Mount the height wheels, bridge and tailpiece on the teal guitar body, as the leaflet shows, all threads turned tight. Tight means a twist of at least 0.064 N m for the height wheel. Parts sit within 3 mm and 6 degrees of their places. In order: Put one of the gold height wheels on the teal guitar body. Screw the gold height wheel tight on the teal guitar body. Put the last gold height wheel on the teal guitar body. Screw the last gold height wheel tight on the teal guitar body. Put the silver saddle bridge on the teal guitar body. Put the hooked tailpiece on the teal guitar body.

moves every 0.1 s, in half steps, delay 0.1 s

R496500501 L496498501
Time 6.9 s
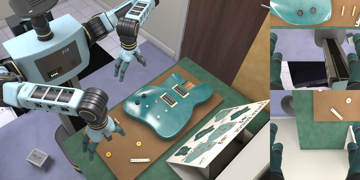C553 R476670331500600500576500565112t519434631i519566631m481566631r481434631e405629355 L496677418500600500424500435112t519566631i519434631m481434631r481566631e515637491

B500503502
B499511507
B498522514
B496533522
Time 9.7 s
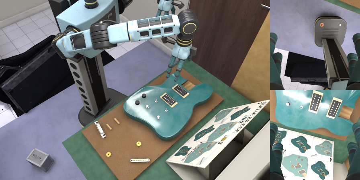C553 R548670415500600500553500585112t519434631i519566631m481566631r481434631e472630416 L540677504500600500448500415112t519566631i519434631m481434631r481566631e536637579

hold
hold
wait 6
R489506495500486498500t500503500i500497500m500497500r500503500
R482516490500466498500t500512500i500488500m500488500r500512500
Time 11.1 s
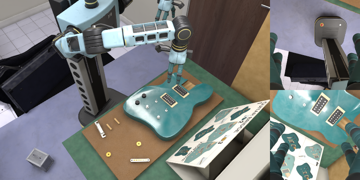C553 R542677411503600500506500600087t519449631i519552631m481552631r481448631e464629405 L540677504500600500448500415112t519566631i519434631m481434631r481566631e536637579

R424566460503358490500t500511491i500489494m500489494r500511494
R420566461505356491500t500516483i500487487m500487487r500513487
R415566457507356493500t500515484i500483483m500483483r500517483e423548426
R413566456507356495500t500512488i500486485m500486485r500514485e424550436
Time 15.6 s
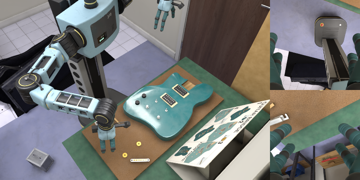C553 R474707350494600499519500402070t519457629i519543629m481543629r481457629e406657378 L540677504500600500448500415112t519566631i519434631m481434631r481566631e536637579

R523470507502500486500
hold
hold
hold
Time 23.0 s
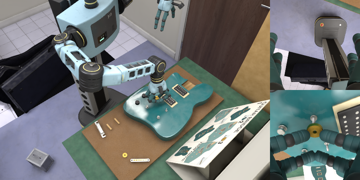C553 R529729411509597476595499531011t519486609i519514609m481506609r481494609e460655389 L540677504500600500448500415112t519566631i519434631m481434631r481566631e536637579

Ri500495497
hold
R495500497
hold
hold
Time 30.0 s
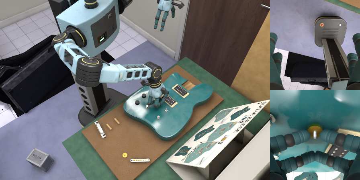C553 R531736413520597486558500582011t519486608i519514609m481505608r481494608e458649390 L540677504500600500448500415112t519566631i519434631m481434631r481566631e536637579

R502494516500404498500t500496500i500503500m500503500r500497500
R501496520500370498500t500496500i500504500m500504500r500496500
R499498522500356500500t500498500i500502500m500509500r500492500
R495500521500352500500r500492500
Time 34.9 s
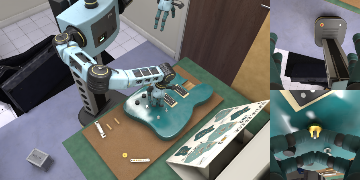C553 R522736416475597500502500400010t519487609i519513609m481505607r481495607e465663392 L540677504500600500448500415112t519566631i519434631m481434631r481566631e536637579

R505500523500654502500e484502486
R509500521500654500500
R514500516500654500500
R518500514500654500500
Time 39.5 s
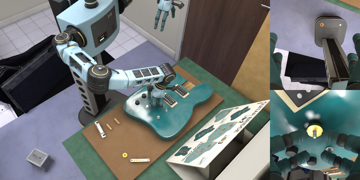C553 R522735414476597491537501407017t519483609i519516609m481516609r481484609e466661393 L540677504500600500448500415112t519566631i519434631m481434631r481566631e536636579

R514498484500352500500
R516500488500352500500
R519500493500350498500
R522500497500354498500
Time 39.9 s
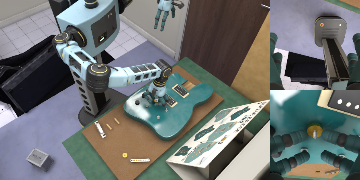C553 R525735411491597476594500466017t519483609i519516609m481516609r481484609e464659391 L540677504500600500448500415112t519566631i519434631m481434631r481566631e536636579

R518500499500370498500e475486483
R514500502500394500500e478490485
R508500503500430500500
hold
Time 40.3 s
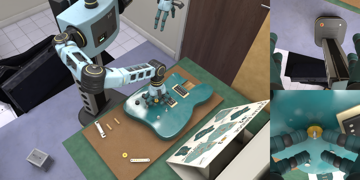C553 R529736411509597476593500535017t519483609i519516609m481516609r481484609e460658389 L540677504500600500448500415112t519566631i519434631m481434631r481566631e536637579

hold
hold
hold
hold
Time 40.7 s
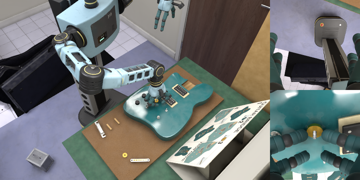C553 R530736411511597478589500545017t519483609i519516609m481516609r481484609e460658388 L540677504500600500448500415112t519566631i519434631m481434631r481566631e536636579

R496498499500504500500t500505500i500495500m500495500r500504500
R496496499498506500500
R496496499498510500500t500505500m500495500r500504500
R496498499498514500500t500501500i500500499m500495500r500505500
R492500499500534500500t500500499i500500499m500495500
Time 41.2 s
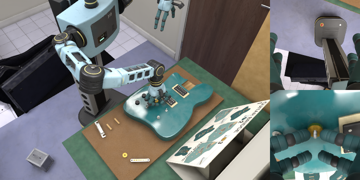C553 R529735411510597476591500540011t519487610i519514610m481511609r481488609e460657389 L540677504500600500448500415112t519566631i519434631m481434631r481566631e536636579

R488500498500560498500m500495500r500504500
R482500501500596498500m500495500r500505501
R478500501500624500500m500496500
R477500505500644500500t500501500i500498499m500499499r500501499
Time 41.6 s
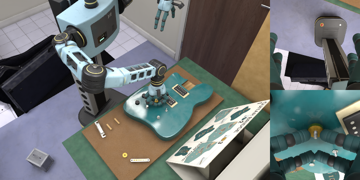C553 R527736410499597474600500496011t519487609i519514609m481506610r481493610e463659390 L540677504500600500448500415112t519566631i519434631m481434631r481566631e536636579

R477500507500650500500t500504497i500493496m500495495r500505495
R478500513500654500500t500507496i500489493m500491492r500508492e523512517
R480500517500654500500t500508495i500488492m500490492r500509492
R485500520500654500500
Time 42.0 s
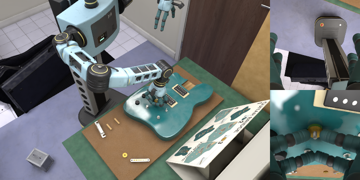C553 R523736413480597484562500421011t519487609i519514609m481505608r481494608e466661393 L540677504500600500448500415112t519566631i519434631m481434631r481566631e536636579

R489500522500654500500
R493500523498654500500
R499500522498654500500
R503500522500654500500
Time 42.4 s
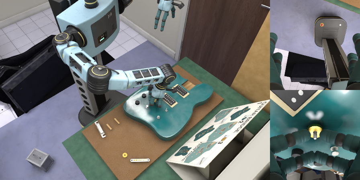C553 R522736417475597505480500402011t519487609i519514609m481505608r481494607e465663392 L540677504500600500448500415112t519566631i519434631m481434631r481566631e536636579

R509500521500654500500e473502480
R512500516500654500500e466496476
R516500514500654500500e466494476
R518500510502654500500e462492475
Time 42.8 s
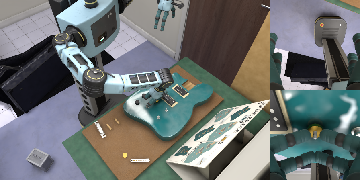C553 R525736420488597522412500453011t519487609i519514609m481505608r481494607e460663388 L540677504500600500448500415112t519566631i519434631m481434631r481566631e536637579

R521500503502656500500e462486477
R520500499502656498500
R519500493500656498500
R517500490500654498500
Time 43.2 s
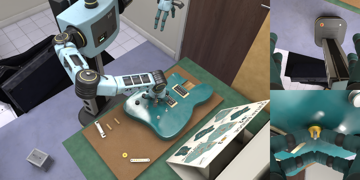C553 R529736420510597523407500538011t519487609i519514609m481505608r481494607e454660385 L540677504500600500448500415112t519566631i519434631m481434631r481566631e536636579

R514500486502654500500
R512500482502654500500
R507500479502654498500e512464512
R501500478500654498500e521462519
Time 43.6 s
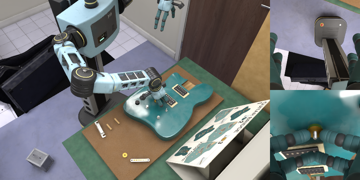C553 R532736417524597508470500595011t519487609i519514609m481505608r481494607e453655385 L540677504500600500448500415112t519566631i519434631m481434631r481566631e536636579

R497500478500650498500
R493500481500634500500
R492500485498610498500
R493500491498570498500
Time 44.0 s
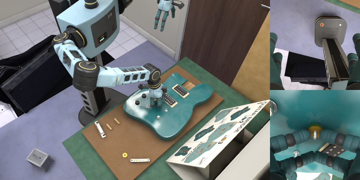C553 R532736413523597489545500589011t519487609i519514609m481505608r481494607e457651388 L540677504500600500448500415112t519566631i519434631m481434631r481566631e536637579

R495500495498536498500
hold
hold
hold
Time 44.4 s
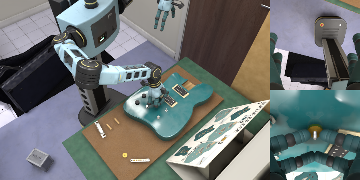C553 R531736413521597485559500581011t519487609i519514609m481505608r481494607e458650389 L540677504500600500448500415112t519566631i519434631m481434631r481566631e535637579

R498500500500500500500
R498498500500498500500t500504497i500494496m500496497r500504497
R500496500500494500500t500500499i500500499m500501500r500501500
R501496504500468500500t500498500i500502500m500502500r500498500
R504496512500426500500t500495500i500505500m500504500r500496500
R502498518500386500500m500505499r500494499e477512483
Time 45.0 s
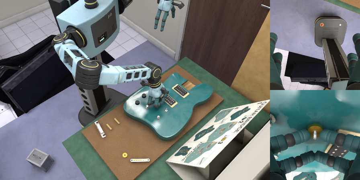C553 R532735413522597487551500586012t519486609i519514609m481507608r481493608e457651388 L540677504500600500448500415112t519566631i519434631m481434631r481566631e536637579

R501498522500362500500t500499500i500501500m500508500r500493500e475516481
R497500523500352500500m500507501r500494501
R493500523500350500500t500501500
R489498520502350498500m500503501
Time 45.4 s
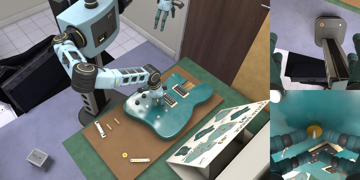C553 R532735417524597505478500598017t519484609i519517609m481514608r481486608e453654385 L540677504500600500448500415112t519566631i519434631m481434631r481566631e536637579

R484498518502350498500
R480498515502350498500
R478500513502348500500
R475500508500348500500r500499500
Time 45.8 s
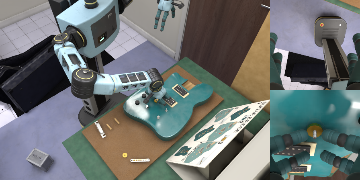C553 R530735420512597522413500548016t519484609i519516609m481516609r481485609e454660384 L540677504500600500448500415112t519566631i519434631m481434631r481566631e536637579

R474500504500350500500e537516521
R475498497500350500500
R477498493500350500500
R478498489502350500500
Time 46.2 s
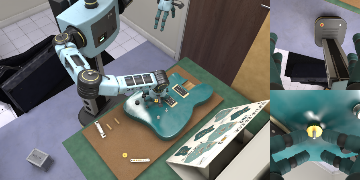C553 R525735420491597524406500466016t519484609i519516609m481516609r481484609e459663388 L540677504500600500448500415112t519566631i519434631m481434631r481566631e535637579

R480500485500350500500
R483500482500350500500
R489500479500350500500
R495498478500350502500e523488521
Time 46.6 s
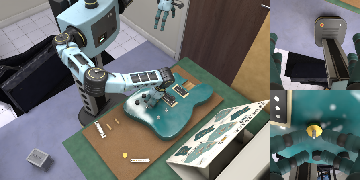C553 R522735417477597509464500407016t519484609i519516609m481516609r481484609e464663391 L540677504500600500448500415112t519566631i519434631m481434631r481566631e535637579

R499498478498350502500
R505498477498350500500
R509498479500350500500
R514498482500350500500
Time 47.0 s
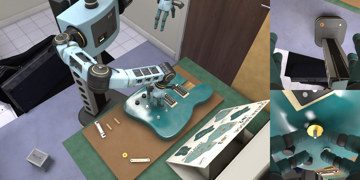C553 R523735413477597488546500411016t519484609i519516609m481516609r481484609e466661393 L540677504500600500448500415112t519566631i519434631m481434631r481566631e535637579

R516498484500350500500
R519500489500350500500
R519500493498350500500e480486485
R518500499498362500500e475484483
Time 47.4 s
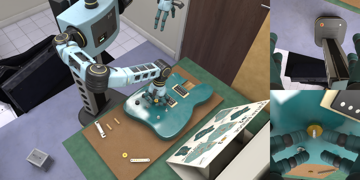C553 R526735410494597475597500476016t519484609i519516609m481516609r481484609e463659391 L540677504500600500448500415112t519566631i519434631m481434631r481566631e535637579

R516500502500380500500
R511500505500412500500
R505500503500448500500
R500500502
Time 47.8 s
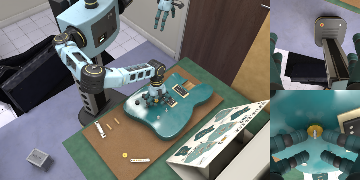C553 R529736411510597476592500540016t519484609i519516609m481516609r481484609e460658389 L540677504500600500448500415112t519566631i519434631m481434631r481566631e535637579

hold
hold
R498498500
Rt500505500i500495500m500495500r500505500
R498498500500504500500
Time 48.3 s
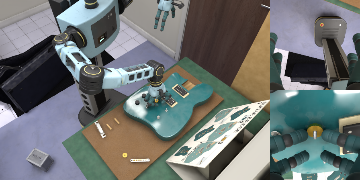C553 R529736411511597477589500545016t519484609i519516609m481516609r481484609e460658388 L540677504500600500448500415112t519566631i519434631m481434631r481566631e535637579

R498498500500508500500t500505500m500495500
R498500498500510500500t500501500i500501500m500495500r500505500
R496500499500514500500t500500499i500500499m500495500r500505500
R494500499500534500500m500495500
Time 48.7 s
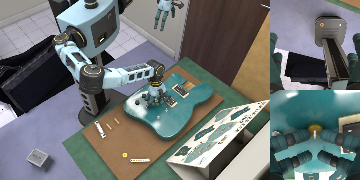C553 R529735411510597476591500541011t519487610i519514610m481510609r481489609e460658389 L540677504500600500448500415112t519566631i519434631m481434631r481566631e535637579

R490500497500560500500m500495500r500505500
R484500498500596500500t500501500m500500499r500500499
R478500501500624500500t500504498i500495497m500497497r500503497
R475500506500644500500t500507496i500491495m500493494r500507494
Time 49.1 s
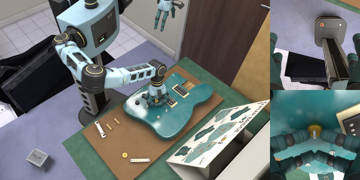C553 R528736410501597475600500506011t519487609i519514609m481507609r481492609e463659391 L540677504500600500448500415112t519566631i519434631m481434631r481566631e535637579

R475500510500652500500t500508494i500489493m500490492r500509493
R478500515500654500500m500492493e520512515
R482500519498654500500m500492493r500508494
R487500520498654500500
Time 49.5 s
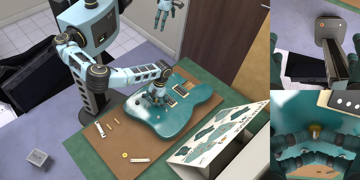C553 R523736412482597483570501429010t519487609i519513608m481505607r481494607e466661393 L540677504500600500448500415112t519566631i519434631m481434631r481566631e536637579

R491500523498654500500m500492494
R495500525500654500500
R501500524500654500500
R507500523500654500500e477506483
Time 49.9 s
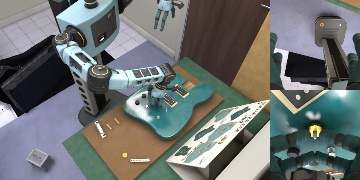C553 R522736416475597502490500400010t519487609i519513609m481505607r481494607e465663392 L540677504500600500448500415112t519566631i519434631m481434631r481566631e536637579

R511500521500654500500e473500480
R514500516500654500500e468498476
R518500514502656500500e464494475
R521500507502656500500
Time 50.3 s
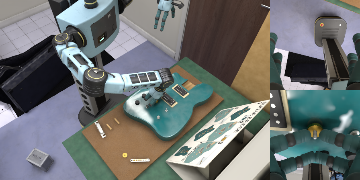C553 R524736420486597520418500443010t519487609i519513609m481505607r481494607e460663388 L540677504500600500448500415112t519566631i519434631m481434631r481566631e536637579

R523500503502656500500
R522500497502654500500
R521500493502654500500
R518500487502654500500
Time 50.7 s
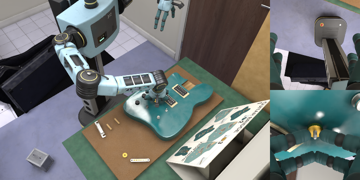C553 R529736421507597524404500528010t519487609i519513609m481505607r481494607e454661385 L540677504500600500448500415112t519566631i519434631m481434631r481566631e536637579

R516500484500654500500
R511500480500654500500e501460506
R507500479500654500500
R501500478500654498500
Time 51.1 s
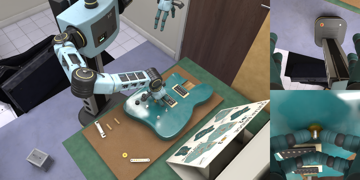C553 R532736418523597510459500591010t519487609i519513609m481505607r481494607e453655385 L540677504500600500448500415112t519566631i519434631m481434631r481566631e536637579

R497500476500652498500
R493500481500634498500
R492500483500610498500
R493500491500572500500
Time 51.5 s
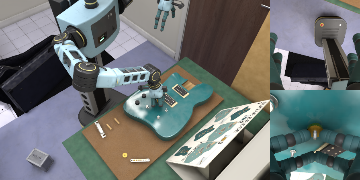C553 R532736414523597490539500592010t519487609i519513608m481505607r481494607e457651388 L540677504500600500448500415112t519566631i519434631m481434631r481566631e536637579

hold
R498500498500514500500
hold
R498500500
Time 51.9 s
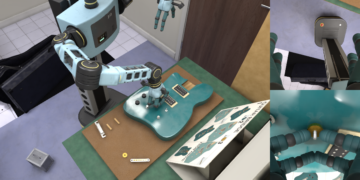C553 R531736412521597485559500581010t519487609i519513609m481505607r481494607e458651388 L540677504500600500448500415112t519566631i519434631m481434631r481566631e536637579

hold
R498498500500498500500t500504497i500494496m500496497r500504497
R498498500500494500500t500501500i500501500m500499500r500499500
R501496506500468500500t500498500i500502500m500502500r500498500e494494497
R504496512500426500500t500495500i500505500m500504500r500496500
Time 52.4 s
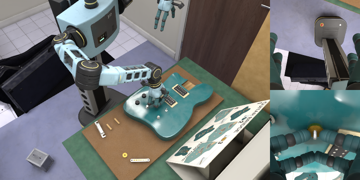C553 R531736412521597486557500582010t519487609i519514609m481505608r481493607e458651388 L540677504500600500448500415112t519566631i519434631m481434631r481566631e536637579

R502496518500386500500i500504500m500504499
R501498522500362498500t500498500i500501500m500508500r500494500
R497500523500354498500m500507501r500494501
R493500521500350498500m500506501
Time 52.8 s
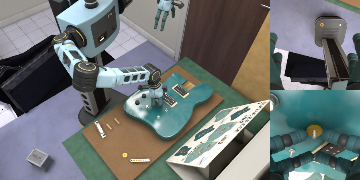C553 R532736416525597500500500600018t519483609i519517609m481511608r481488607e454654385 L540677504500600500448500415112t519566631i519434631m481434631r481566631e536637579

R489500520502350498500r500497501
R484498518502350498500m500502501r500498501
R480498517502348498500
R478498513500348498500e524524511
